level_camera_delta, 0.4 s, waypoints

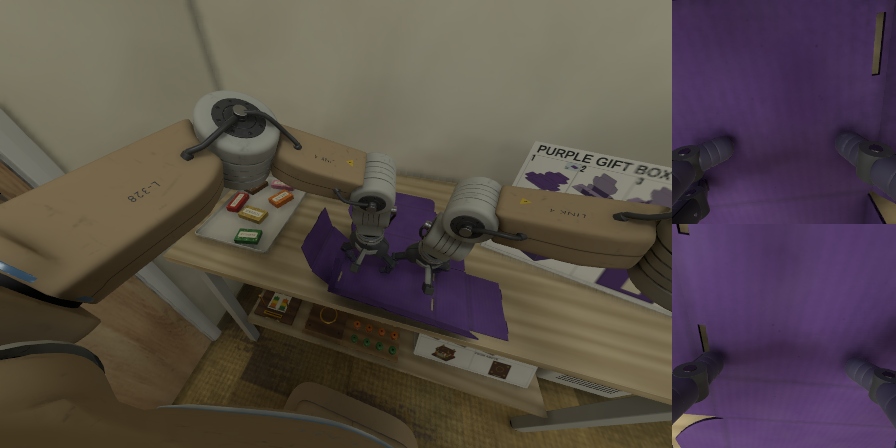R 210 502 343, 7 92 38, -97 -2 24, 82, tips 0 -49 146, 0 50 146. L 84 506 351, 8 98 16, -90 0 43, 66, tips 0 42 141, 0 -41 141. Base. Head 19 45. Camera 519, 0 71 71, 100 0 0

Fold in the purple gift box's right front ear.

R518443477496509504466t500516500i500474498 L499510501500500500499t500500502i500500503 B500500500 E499500
